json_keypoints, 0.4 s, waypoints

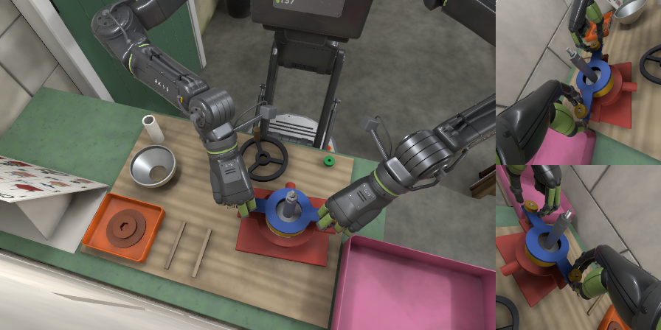R 548 -34 146, 0 1 -100, 84 54 1, 19, tips 13 30 124, 24 65 125, 7 65 126, -10 43 56, -22 42 51. L 530 169 145, 0 1 -100, -68 73 1, 36, tips 15 -21 125, 23 -72 126, 6 -73 125, -10 -40 66, -22 -39 60. Base. Camera 778 65 787, -43 -15 -89, -27 96 -3
{"right": {"points": [547.9, -34.7, 265.7, 531.5, -44.4, 145.6, 564.6, -23.0, 145.8], "thumb": [12.5, 30.4, 124.0], "index": [24.4, 64.9, 125.3], "middle": [7.1, 64.7, 126.2], "ring": [-10.0, 42.6, 55.7], "little": [-21.8, 41.5, 51.1]}, "left": {"points": [530.5, 167.8, 265.2, 511.2, 189.5, 145.4, 549.7, 148.3, 145.0], "thumb": [15.0, -21.3, 124.7], "index": [23.3, -72.3, 125.8], "middle": [6.4, -73.1, 125.5], "ring": [-10.3, -40.2, 66.1], "little": [-21.6, -39.0, 59.5]}, "base": [0.0, 0.0, 0.000]}

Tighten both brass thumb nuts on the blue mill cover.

{"right": {"points": [547.5, -35.1, 280.3, 522.0, -50.4, 160.2, 573.1, -18.1, 160.4], "thumb": [13.4, 17.1, 124.2], "index": [23.7, 78.3, 125.5], "middle": [6.8, 77.1, 125.5], "ring": [-10.0, 41.7, 58.7], "little": [-21.1, 40.6, 52.0]}, "left": {"points": [531.4, 167.8, 265.6, 517.6, 183.8, 145.7, 545.2, 154.3, 145.4], "thumb": [14.7, -29.5, 124.7], "index": [23.3, -62.8, 125.8], "middle": [6.3, -65.1, 125.5], "ring": [-10.3, -40.2, 66.2], "little": [-20.9, -39.2, 58.8]}, "base": [-0.2, 0.1, 0.000]}
